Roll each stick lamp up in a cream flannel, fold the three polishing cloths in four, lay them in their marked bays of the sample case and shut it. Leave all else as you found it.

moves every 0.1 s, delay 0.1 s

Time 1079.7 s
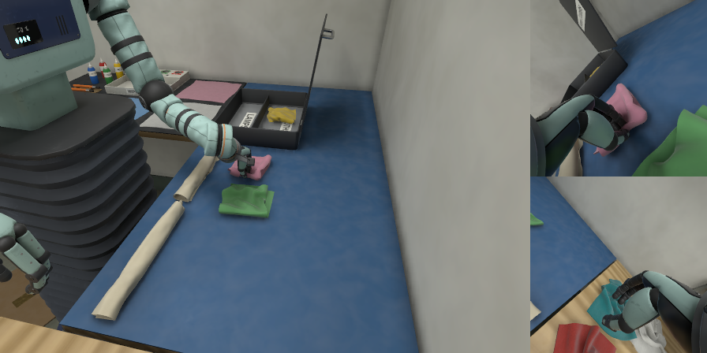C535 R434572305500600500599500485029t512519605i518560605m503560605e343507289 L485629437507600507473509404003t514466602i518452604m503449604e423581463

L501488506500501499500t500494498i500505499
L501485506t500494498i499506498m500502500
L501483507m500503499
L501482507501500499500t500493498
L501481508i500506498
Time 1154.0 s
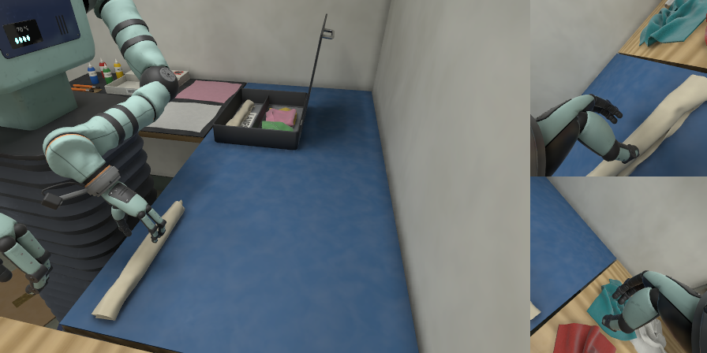C535 R434572305500600500599500485029t512519605i518560605m503560605e343507289 L437616363503600500402503521050t512492604i518430605m503429605e435565440

L499511501e499498497
L498512501e498500497
L499513501
L499512501499500501500
L498510501
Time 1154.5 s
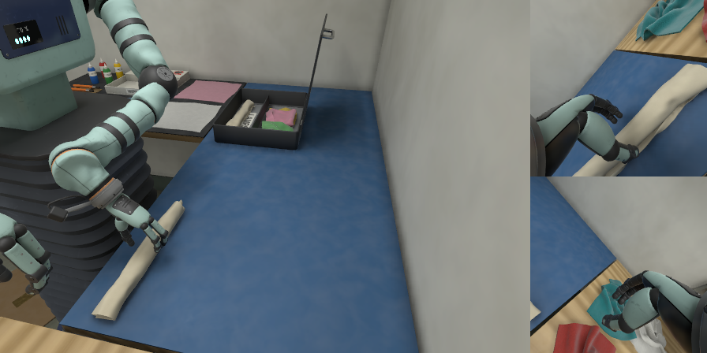C535 R434572305500600500599500485029t512519605i518560605m503560605e343507289 L437624363503600500402503521050t512492604i518430605m503429605e434564439

L499509501
L499507501
L499503501
hold
hold
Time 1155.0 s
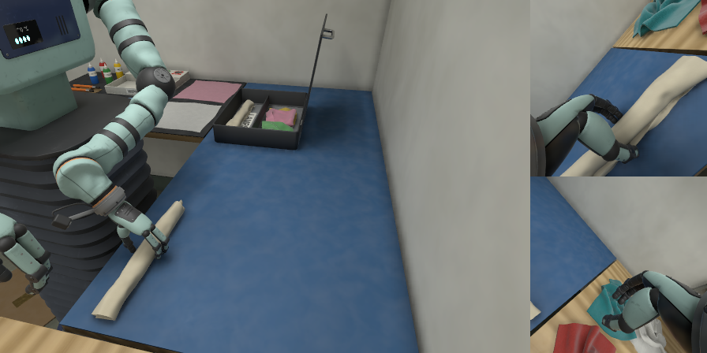C535 R434572305500600500599500485029t512519605i518560605m503560605e343507289 L437628363502600499402503521050t512492604i518430605m503430605e433565438

Lt500497500i500503500m500503500
Lt500496500m500501500
Lt501491500i500506500m500503500
Lt500498500i500502500m500501500
Lt500494500i500504500m500503500
Lt499500500i500501500m500503500
Lt500496500i500503500m500501500
